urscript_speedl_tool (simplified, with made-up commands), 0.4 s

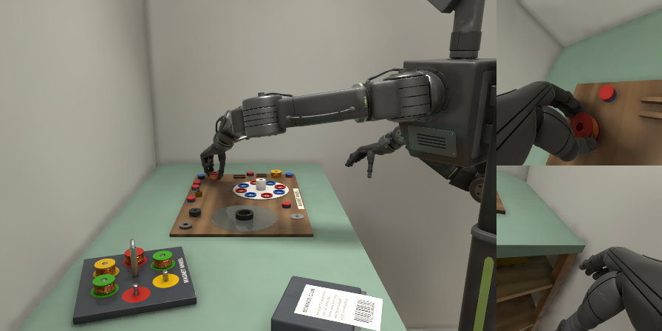R 387 417 1406, -35 93 -3, -58 -20 79, 81, tips 13 -10 103, 18 89 104, 3 90 105, -11 90 102, -24 88 86. L -110 394 1290, 0 100 0, 74 0 -68, 28, tips 13 -21 104, 20 -61 105, 4 -61 105, -8 -34 51, -18 -33 46. Base. Camera 430, 0 27 96, 100 1 0

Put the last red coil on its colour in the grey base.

right: speedl(in_tool([0.000, 0.000, 0.000, 0.00, 0.00, 0.00]), a=5)
right: rq_move(0)
right: set_thumb([0.000, 0.000, 0.000])
right: set_index([0.000, 0.000, 0.000])
right: set_middle([0.000, 0.000, 0.000])
right: set_ring([0.000, 0.000, 0.000])
right: set_little([0.000, 0.000, 0.000])
left: speedl(in_tool([-0.177, 0.120, -0.052, 0.00, 0.00, -0.25]), a=5)
left: rq_move(212)
left: set_thumb([-0.008, 0.042, 0.023])
left: set_index([0.002, -0.024, 0.007])
left: set_middle([0.002, -0.022, 0.010])
left: set_ring([0.000, 0.000, -0.005])
left: set_little([-0.001, -0.003, -0.005])
set_base([0.000, 0.000, 0.000])
